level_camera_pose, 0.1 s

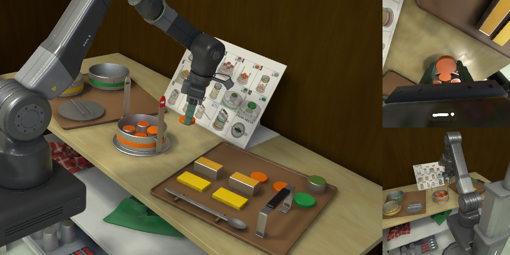R 59 677 1392, -17 99 1, -7 0 -100, 49. Base. Camera 1552, 5 46 89, 100 -10 0
R515669598483599501493500400049 B500500500

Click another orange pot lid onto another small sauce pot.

R503665603483598501493500400036
